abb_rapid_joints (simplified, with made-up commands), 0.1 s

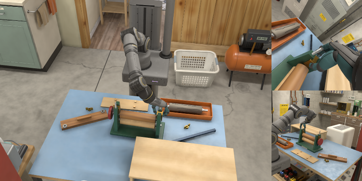R joints 13 45 33 68 17 64 -84, 549 170 1017, 0 2 -100, 3 100 2, 24, tips 13 21 104, 20 58 105, 6 58 105. Torso joints 578. Base. Camera 1471 199 2024, -72 -12 -68, -16 99 0
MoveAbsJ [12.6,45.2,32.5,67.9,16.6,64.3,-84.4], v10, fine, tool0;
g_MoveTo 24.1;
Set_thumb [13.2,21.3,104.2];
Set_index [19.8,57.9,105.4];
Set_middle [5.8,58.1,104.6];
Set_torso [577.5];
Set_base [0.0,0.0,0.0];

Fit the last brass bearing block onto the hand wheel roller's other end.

MoveAbsJ [12.6,45.2,32.5,67.9,16.6,64.2,-84.5], v10, fine, tool0;
g_MoveTo 9.5;
Set_thumb [13.1,31.2,102.3];
Set_index [19.3,52.0,104.0];
Set_middle [5.6,53.2,102.9];
Set_base [-0.1,0.0,0.0];
